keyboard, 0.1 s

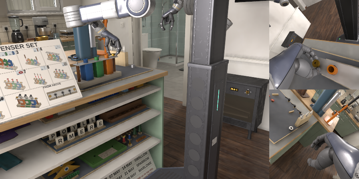R 219 101 1600, 0 100 0, -87 0 49, 34, tips 15 22 124, 24 72 126, 6 71 125, -10 40 66, -21 39 59. L -135 218 1345, -1 100 -1, -100 -1 -9, 23, tips 16 -27 124, 24 -65 126, 6 -65 125, -10 -43 56, -22 -41 51. Base. Camera 1247, -1 32 95, 100 3 0

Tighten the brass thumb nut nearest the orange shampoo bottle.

L> a1 r1 q11 z7
